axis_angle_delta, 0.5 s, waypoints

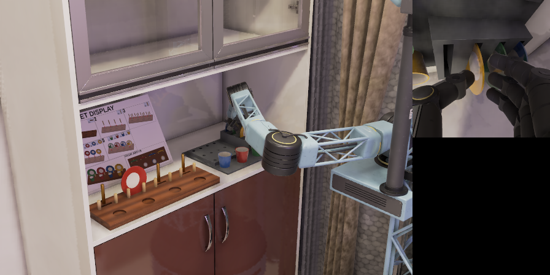R 717 144 108, 46 -53 -71, 89 31 34, 20, tips 0 -22 176, 30 20 178, 0 21 178, -30 20 178. Camera -949 1700 970, 72 -58 -37, -63 -77 -1

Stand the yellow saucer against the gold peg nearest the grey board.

position: 0.5 -0.5 -0.7; rotation: 0.37 -0.87 0.33 0.1; gripper: 1.4; thumb: 0.0 0.2 0.0; index: 0.0 -0.4 0.0; middle: 0.0 -0.4 0.0; ring: 0.0 -0.4 0.0
